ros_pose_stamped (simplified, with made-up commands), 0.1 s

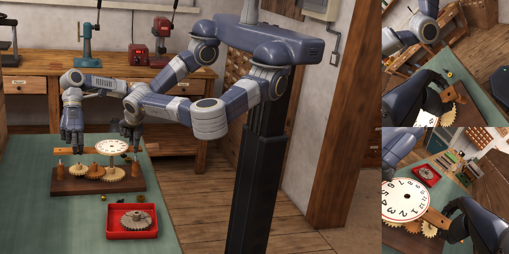R 600 -93 150, 0 0 -100, 20 98 0, 31, tips 15 23 124, 24 69 126, 6 69 125, -10 42 56, -22 42 51. L 409 -55 151, 0 0 -100, 21 98 0, 31, tips 15 -23 125, 23 -69 125, 6 -69 125, -10 -42 56, -22 -41 51. Base. Camera 870 1187 777, -44 -81 -38, -89 45 9
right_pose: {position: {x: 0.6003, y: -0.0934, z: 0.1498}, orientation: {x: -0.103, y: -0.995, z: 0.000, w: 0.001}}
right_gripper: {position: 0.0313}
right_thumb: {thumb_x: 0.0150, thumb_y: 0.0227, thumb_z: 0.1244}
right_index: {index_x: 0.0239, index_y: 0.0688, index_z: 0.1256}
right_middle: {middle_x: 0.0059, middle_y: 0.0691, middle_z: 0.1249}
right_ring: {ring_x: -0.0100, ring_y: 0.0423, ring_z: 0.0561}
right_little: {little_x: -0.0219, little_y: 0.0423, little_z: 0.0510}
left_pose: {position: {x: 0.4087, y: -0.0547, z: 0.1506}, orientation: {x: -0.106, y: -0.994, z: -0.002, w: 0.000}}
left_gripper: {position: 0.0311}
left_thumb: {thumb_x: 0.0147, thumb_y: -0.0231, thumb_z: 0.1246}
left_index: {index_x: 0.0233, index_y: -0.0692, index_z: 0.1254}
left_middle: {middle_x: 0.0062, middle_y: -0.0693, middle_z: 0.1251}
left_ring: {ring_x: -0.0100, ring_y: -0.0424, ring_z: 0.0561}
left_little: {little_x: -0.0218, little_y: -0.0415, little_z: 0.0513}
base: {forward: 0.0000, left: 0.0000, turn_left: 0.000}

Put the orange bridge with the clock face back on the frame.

right_pose: {position: {x: 0.6003, y: -0.0935, z: 0.1331}, orientation: {x: -0.103, y: -0.995, z: 0.000, w: 0.001}}
right_gripper: {position: 0.0168}
right_thumb: {thumb_x: 0.0161, thumb_y: 0.0384, thumb_z: 0.1209}
right_index: {index_x: 0.0228, index_y: 0.0600, index_z: 0.1236}
right_middle: {middle_x: 0.0056, middle_y: 0.0632, middle_z: 0.1229}
right_ring: {ring_x: -0.0104, ring_y: 0.0418, ring_z: 0.0568}
right_little: {little_x: -0.0214, little_y: 0.0419, little_z: 0.0512}
left_pose: {position: {x: 0.4086, y: -0.0545, z: 0.1330}, orientation: {x: -0.106, y: -0.994, z: -0.001, w: 0.000}}
left_gripper: {position: 0.0166}
left_thumb: {thumb_x: 0.0164, thumb_y: -0.0372, thumb_z: 0.1216}
left_index: {index_x: 0.0228, index_y: -0.0616, index_z: 0.1239}
left_middle: {middle_x: 0.0057, middle_y: -0.0621, middle_z: 0.1230}
left_ring: {ring_x: -0.0102, ring_y: -0.0426, ring_z: 0.0558}
left_little: {little_x: -0.0211, little_y: -0.0406, little_z: 0.0521}
base: {forward: 0.0000, left: 0.0001, turn_left: 0.000}
